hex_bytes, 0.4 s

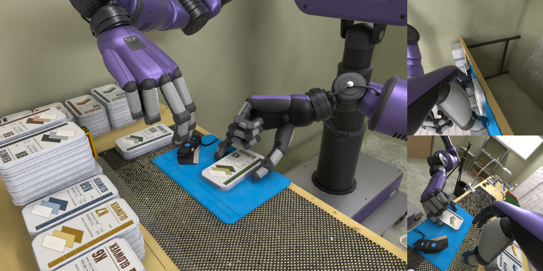R -118 364 672, 4 100 1, 68 -2 -73, 107, tips 27 15 218, 41 148 219, 11 149 219, -17 70 116, -37 68 105. L 67 501 693, -66 47 -59, 67 1 -74, 73, tips 27 -14 218, 27 -150 220, 11 -76 130, -18 -70 116, -37 -68 104. Camera 1288, -3 51 86, 100 6 0

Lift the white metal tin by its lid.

8018008008008008005CA80080080080080080080080080080080080080080080085D80982A800800800911800800800800800800800800800800800800800800800
